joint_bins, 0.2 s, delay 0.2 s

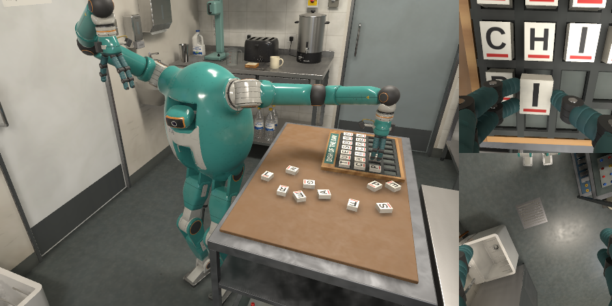R joints 124 43 -59 83 120 -115 -12, 370 -40 387, 0 0 -100, 0 100 0, 126, tips 0 -75 146, 12 74 147, -12 74 147. L joints -64 35 83 83 -101 103 122, -235 687 71, 2 0 -100, -96 -29 -2, 28, tips 0 23 146, 12 -22 147, -12 -23 147. Torso joints 483. Base. Camera 979 947 679, -68 -56 -47, -62 78 -2

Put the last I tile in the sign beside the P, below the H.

128 128 128 128 128 128 128 255 128 128 128 128 128 128 128 128 128 128 128 128 128 128 128 128 27 128 128 128 128 128 128 128 127 128 128 128 128 128
